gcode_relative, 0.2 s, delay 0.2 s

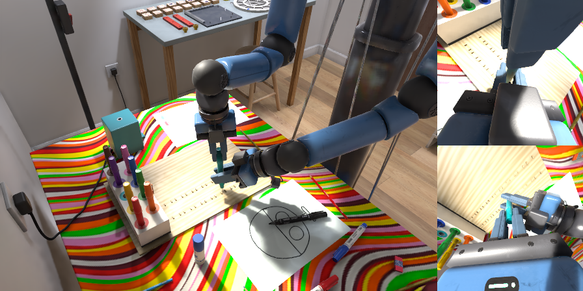R 451 -171 144, -5 8 -100, -67 73 9, 14. L 450 -175 61, 32 -76 -57, -92 -39 0, 19. Base. Camera 905 205 711, -57 -47 -67, -64 77 0

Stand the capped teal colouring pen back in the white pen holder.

T1 G91 G1 X-0.6 Y1.9 Z-0.1 A-5.0 B-1.7 C0.1 S0.0
T2 G91 G1 X0.0 Y0.0 Z0.0 A0.0 B0.0 C0.0 S0.2
